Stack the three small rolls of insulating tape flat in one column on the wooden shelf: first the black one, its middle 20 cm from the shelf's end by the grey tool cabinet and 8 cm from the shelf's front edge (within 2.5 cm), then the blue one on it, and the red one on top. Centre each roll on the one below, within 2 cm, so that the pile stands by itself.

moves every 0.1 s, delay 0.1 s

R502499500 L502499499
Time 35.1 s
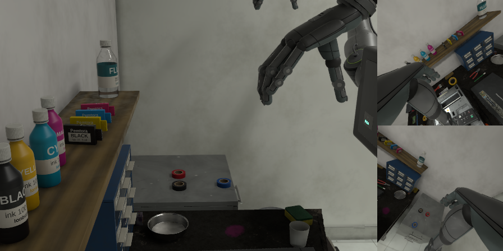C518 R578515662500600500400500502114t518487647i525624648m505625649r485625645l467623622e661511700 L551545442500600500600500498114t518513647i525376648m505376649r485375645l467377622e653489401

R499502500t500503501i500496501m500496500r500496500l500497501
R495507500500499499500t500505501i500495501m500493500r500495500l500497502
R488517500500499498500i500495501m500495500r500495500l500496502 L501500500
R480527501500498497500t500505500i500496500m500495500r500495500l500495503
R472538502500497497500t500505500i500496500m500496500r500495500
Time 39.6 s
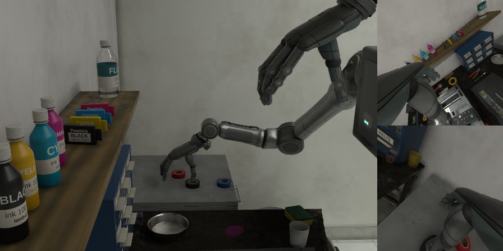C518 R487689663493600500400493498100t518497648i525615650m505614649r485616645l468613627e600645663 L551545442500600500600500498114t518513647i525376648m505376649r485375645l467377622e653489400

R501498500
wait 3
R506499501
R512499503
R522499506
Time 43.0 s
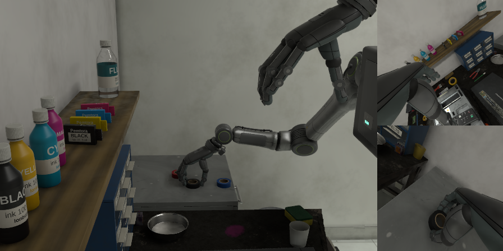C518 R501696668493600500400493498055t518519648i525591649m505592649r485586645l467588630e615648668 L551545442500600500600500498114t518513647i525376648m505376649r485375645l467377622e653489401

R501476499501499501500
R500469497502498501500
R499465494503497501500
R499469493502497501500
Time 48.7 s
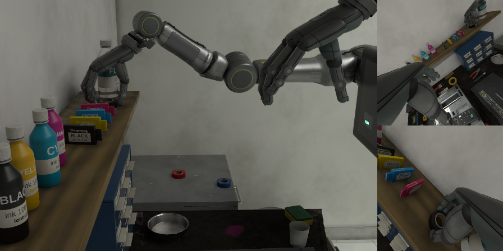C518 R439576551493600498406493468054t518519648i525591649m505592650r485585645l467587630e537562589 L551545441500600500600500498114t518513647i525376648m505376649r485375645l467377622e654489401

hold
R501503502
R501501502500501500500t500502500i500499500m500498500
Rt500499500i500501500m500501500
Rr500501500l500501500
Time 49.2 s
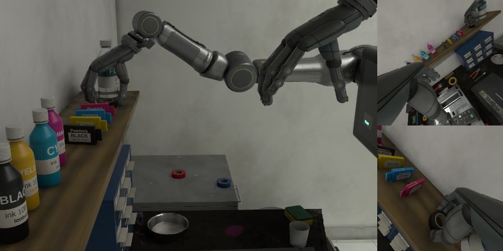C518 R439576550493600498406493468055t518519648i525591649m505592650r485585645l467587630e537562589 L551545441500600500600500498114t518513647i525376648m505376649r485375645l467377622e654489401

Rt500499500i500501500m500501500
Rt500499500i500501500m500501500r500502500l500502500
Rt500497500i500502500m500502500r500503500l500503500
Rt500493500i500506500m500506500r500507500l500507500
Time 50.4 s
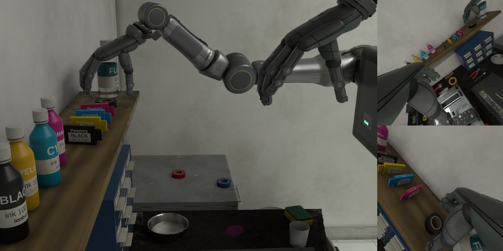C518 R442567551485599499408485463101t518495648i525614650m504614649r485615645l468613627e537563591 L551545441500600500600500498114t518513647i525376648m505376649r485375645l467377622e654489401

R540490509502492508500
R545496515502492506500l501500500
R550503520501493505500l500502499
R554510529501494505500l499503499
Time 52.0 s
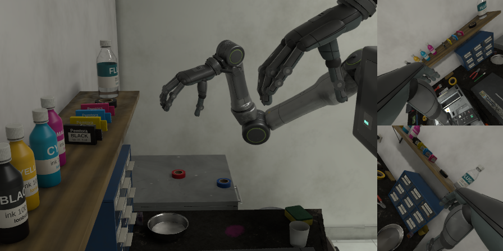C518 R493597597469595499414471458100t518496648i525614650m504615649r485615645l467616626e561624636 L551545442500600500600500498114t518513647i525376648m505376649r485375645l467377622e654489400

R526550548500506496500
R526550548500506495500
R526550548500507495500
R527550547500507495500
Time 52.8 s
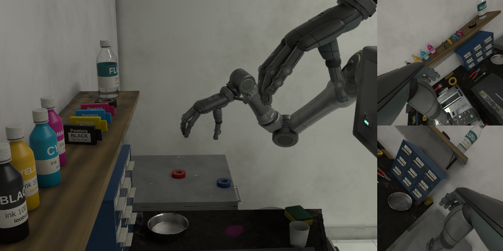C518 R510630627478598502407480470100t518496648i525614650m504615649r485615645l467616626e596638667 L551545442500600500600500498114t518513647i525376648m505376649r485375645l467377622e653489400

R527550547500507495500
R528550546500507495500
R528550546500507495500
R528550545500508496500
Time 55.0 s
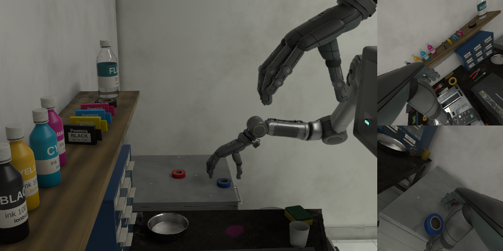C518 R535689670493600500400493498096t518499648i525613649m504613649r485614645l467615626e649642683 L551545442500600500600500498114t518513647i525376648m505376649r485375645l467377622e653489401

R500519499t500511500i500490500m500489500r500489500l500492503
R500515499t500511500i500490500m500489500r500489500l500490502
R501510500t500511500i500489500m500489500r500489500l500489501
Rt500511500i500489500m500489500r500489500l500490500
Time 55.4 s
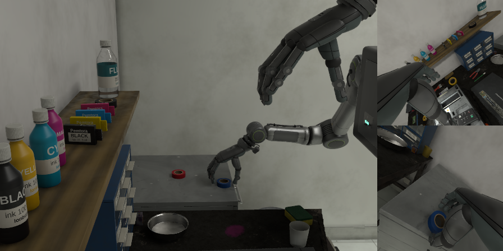C518 R535695670493600500400493498070t518512648i525601649m504600649r485601645l467603630e649646679 L551545442500600500600500498114t518513647i525376648m505376649r485375645l467377622e653489401

Rt500511500i500489500m500489500r500489500l500490500
Ri500495500m500495500r500495500l500495500
Rt500497500i500496500m500501500r500495500l500495500
Rt500500499i500500501m500499500r500497500l500496500
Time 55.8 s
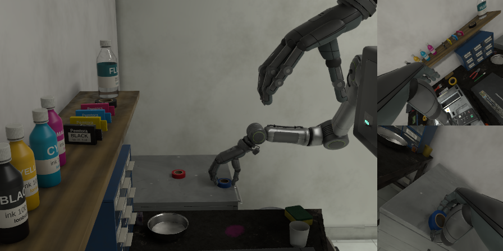C518 R535696670493600500400493498055t518519648i525591649m504592649r485590645l467593630e649646678 L551545442500600500600500498114t518513647i525376648m505376649r485375645l467377622e653489401

Rt500503499i500499500m500497499
Rt500505500
Rt500506500i500498500r500498500l500498500
R500496500t500505500i500498500
R500492500r500499500
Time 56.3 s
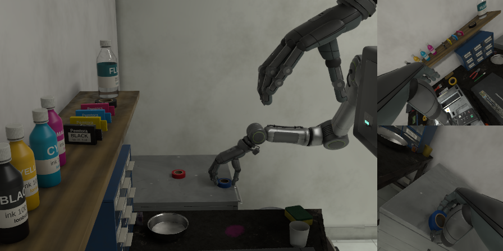C518 R535696670493600500400493498055t518519648i525591649m504592649r485587645l467589630e649646678 L551545442500600500600500498114t518513647i525376648m505376649r485375645l467377622e653489401

R500484499
R500475498501498500500
R499469495502497500500
R496464492503496500500
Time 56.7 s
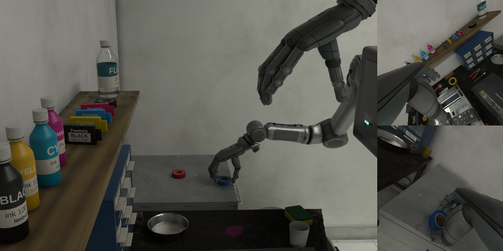C518 R535692670493600500400493498055t518519648i525591649m504592649r485585645l467588630e649645680 L551545442500600500600500498114t518513647i525376648m505376649r485375645l467377622e653489401

R496468490502496500500
R495475491
R497484494501498500500
R498491496
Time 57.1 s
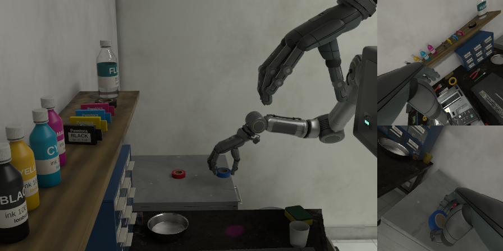C518 R533682667493600503400493493055t518519648i525591649m504592649r485585645l467588630e646641684 L551545442500600500600500498114t518513647i525376648m505376649r485375645l467377622e653489401

hold
hold
hold
R499494496500499501500
R496486492500498501500
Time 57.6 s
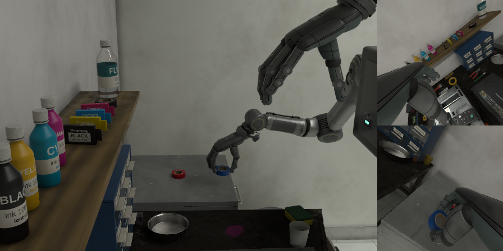C518 R533680666492600503401493493055t518519648i525591649m504592649r485585645l467588630e645641684 L551545442500600500600500498114t518513647i525376648m505376649r485375645l467377622e653489401

R491474484501496502500
R486464477501495502500
R481455468501494503500
R478449461501493503500
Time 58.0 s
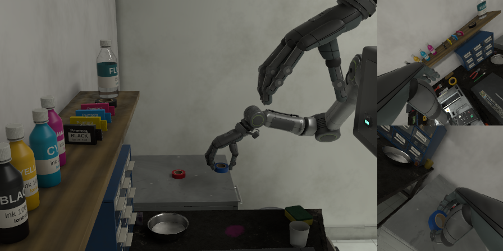C518 R530674662491600503401491489055t518519648i525591649m504592649r485585645l467588630e641640684 L551545442500600500600500498114t518513647i525376648m505376649r485375645l467377622e653489401

R475446457501493504500
R474445455500493504500
R474445454500493505500
R474446454500493505500
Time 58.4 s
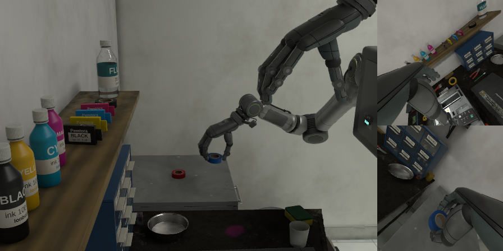C518 R522658649486599504402487482055t518519648i525591649m504592649r485585645l467588630e627641681 L551545442500600500600500498114t518513647i525376648m505376649r485375645l467377622e653488401

R475446454500493505500
R475446454500493505500
R475446454499493505500
R475446453499493505500
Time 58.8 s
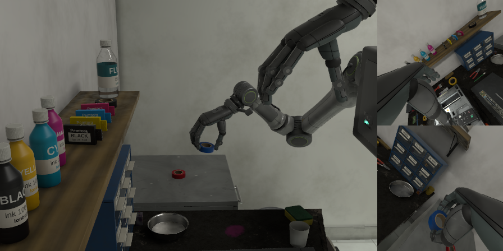C518 R513641634481598502405482474055t518519648i525591649m504592649r485585645l467588630e609641673 L551545442500600500600500498114t518513647i525376648m505376649r485375645l467377622e653489401

R475446453499493505500
R476446453500493505500
R476446454500493505500
R476446454500494505500
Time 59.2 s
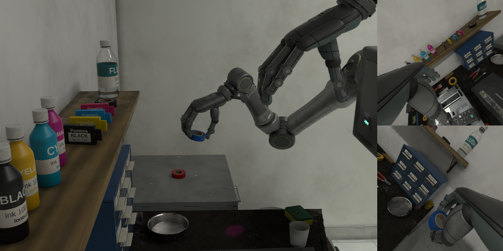C518 R505623619475597500408477467055t518519648i525591649m504592649r485585645l467588630e589638661 L551545442500600500600500498114t518513647i525376648m505376649r485375645l467377622e653489401

R476446454499494505500
R477445453499494505500
R477446454500494504500
R477446454500495504500
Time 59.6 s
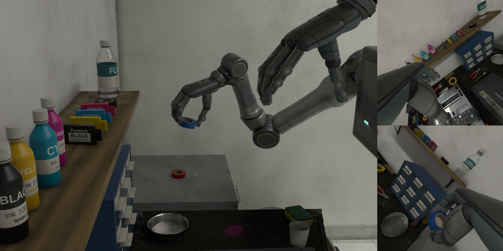C518 R496606603471596498412472461055t518519648i525591649m504592649r485585645l467588630e571631646 L551545442500600500600500498114t518513647i525376648m505376649r485375645l467377622e654489401

R476447454500495504500
R474447453500495503500
R472449453500496502500
R470451452500496501500
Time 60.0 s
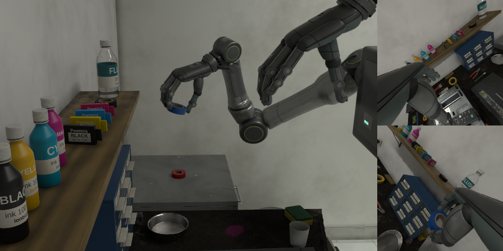C518 R488589588467594496416469456055t518519648i525591649m504592649r485585645l467588630e556620630 L551545441500600500600500498114t518513647i525376648m505376649r485375645l467377622e654489400

R466454452
R462458452500498500500
R456463453501499498500
R451468455501500497500
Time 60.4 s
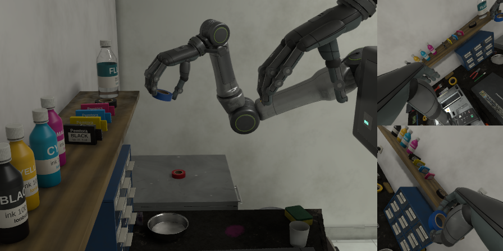C518 R477574572468595495417469453055t518519648i525591649m504592649r485585645l467588630e545604614 L551545441500600500600500498114t518513647i525376648m505376649r485375645l467377622e654489400

R448475460500501496500
R446480465500503496500
R448486474499505496500
R452490481499506496500
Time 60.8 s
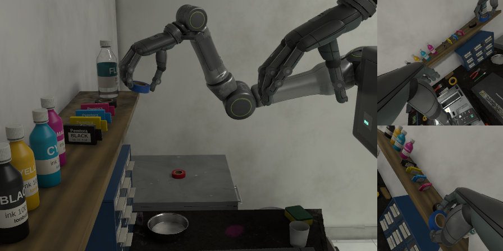C518 R461565557473596496416475453055t518519648i525591649m504592649r485585645l467588630e539586600 L551545441500600500600500498114t518513647i525376648m505376649r485375645l467377622e654489401

R455493487499507495500
R460498493499508494500
R465504497498509492500
R474510500498508491500
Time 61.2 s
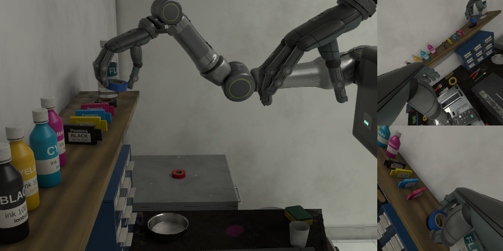C518 R446563551480598497411481458055t518519648i525591649m504592649r485585645l467588630e537569593 L551545441500600500600500498114t518513647i525376648m505376649r485375645l467377622e654489401

R483514502499508491500
R492516504499506493500
R498518504500504495500
R501517504
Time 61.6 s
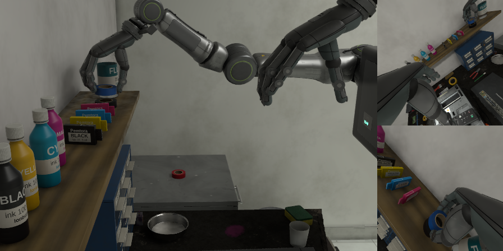C518 R439567550491600498406491466055t518519648i525591649m504592649r485585645l467588630e538555589 L551545441500600500600500498114t518513647i525376648m505376649r485375645l467377622e654489401

R501513502
R502509502
hold
hold
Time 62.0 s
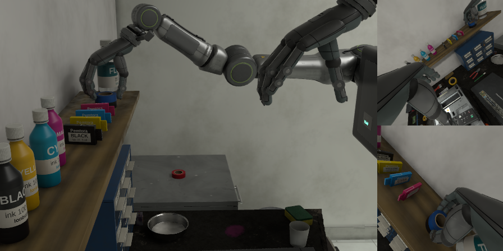C518 R439571551493600498406493468055t518519648i525590649m504592649r485585645l467588630e537557589 L551545442500600500600500498114t518513647i525376648m505376649r485375645l467377622e654489401

Rt499504500m501497500
hold
hold
R502501502t500503500m500498500
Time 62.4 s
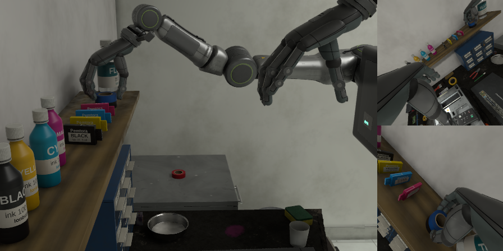C518 R439571551493600498406493468055t517519648i525591649m505593649r485585645l467588630e537558589 L551545441500600500600500498114t518513647i525376648m505376649r485375645l467377622e654489401

R502500502500501500500t500501500i500499500m500499500
Rt500499500i500501500m500501500
Rr500501500l500501500
Rt500499500i500502500m500501500r500502500l500502500
Rt500499500m500501500
Rt500496500i500504500m500504500r500504500l500504500
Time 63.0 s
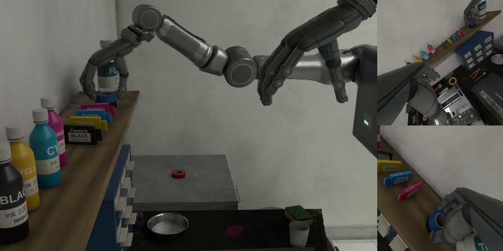C518 R439572551493600498405493469057t518518648i525592649m505594649r485586645l467588630e537558589 L551545441500600500600500498114t518513647i525376648m505376649r485375645l467377622e654489401

R502499501t500493500i500507500m500507500r500509500l500508500
Rt500491500i500510500m500509500r500514500l500516500
Rt500490500i500511500m500511500r500516500l501514499
R503498502t500489500i500511500m500511500r500516500l501511498
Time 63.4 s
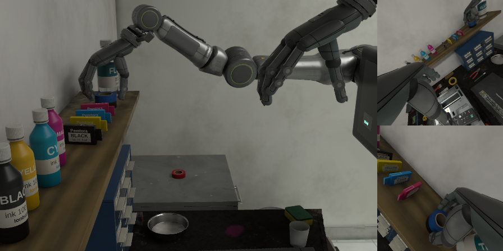C518 R439572551493600498405493469070t517512648i525599649m505600649r485595645l466598631e537558589 L551545441500600500600500498114t518513647i525376648m505376649r485375645l467377622e654489401

Rt501489500i500511500m500511500r500514500l500510496
Rt501491500i500509500l499511496
Ri500505500l499508497
Rl500504498
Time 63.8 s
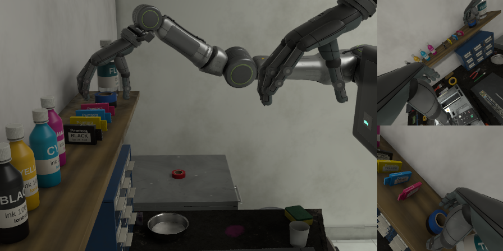C518 R439572551493600498405493469097t518498648i525613649m505613649r485614645l467611628e537558589 L551545441500600500600500498114t518513647i525376648m505376649r485375645l467377622e654489401

Rl500502499
hold
R502495501
R502489501500499500500
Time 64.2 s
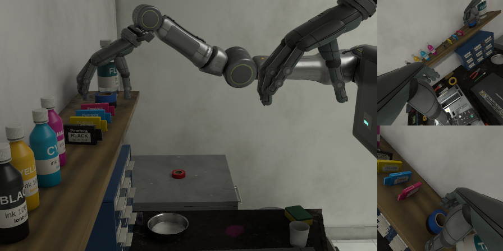C518 R439572551493600498405493469100t518496648i525615649m505614649r485615645l467614627e537558589 L551545441500600500600500498114t518513647i525376648m505376649r485375645l467377622e654489401

R504481501500497503500
R508475502501495507500
R516475503502493510500
R525482504502492511500
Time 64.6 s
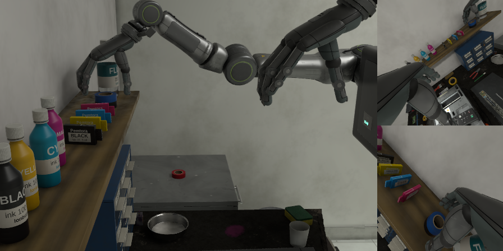C518 R439567551491600498406491466100t518496648i525615649m505614649r485615645l467614627e537557589 L551545441500600500600500498114t518513647i525376648m505376649r485375645l467377622e654489401

R533490506503491509500
R537496507503491508500
R543500512503492506500
R548505518503493505500
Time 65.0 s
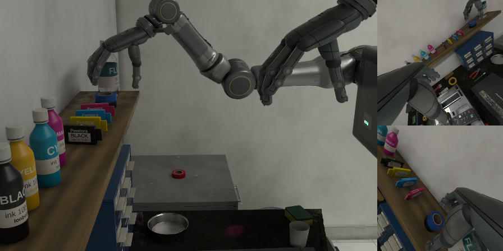C518 R447562552479598500412481457100t518496648i525615649m505614649r485615645l467614627e537570593 L551545441500600500600500498114t518513647i525376648m505376649r485375645l467377622e654489401

R553510527503494504500
R555515536503495504500
R555520545503497503500
R552524551502499503500
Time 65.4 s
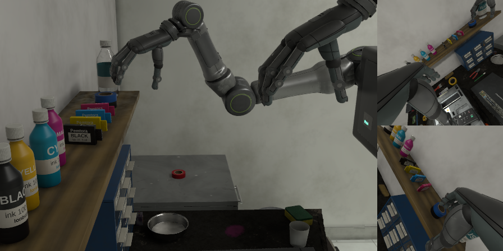C518 R463565559472596501417476450100t518496648i525615649m505614649r485615645l467614627e539587600 L551545441500600500600500498114t518513647i525376648m505376649r485375645l467377622e654489400

R547528555502500501500
R540532558502501500500
R533537560502503499500
R526541561502504498500
